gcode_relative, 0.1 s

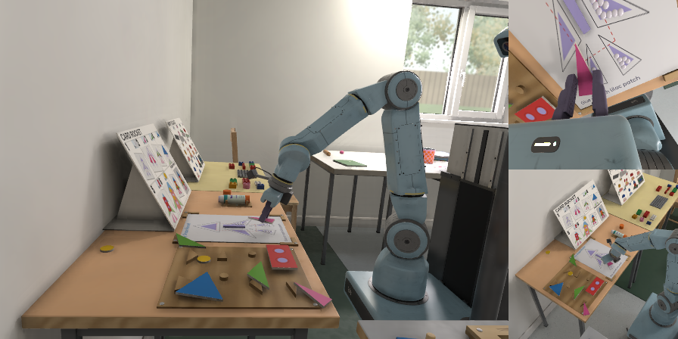R 470 -20 45, 34 -8 -94, -34 -94 -4, 24. Base. Camera 571 870 349, -7 -98 -19, -100 6 6

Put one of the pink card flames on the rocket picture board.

G91 G1 X-1.6 Y-1.1 Z-2.2 A-0.4 B0.3 C1.0 S18.0
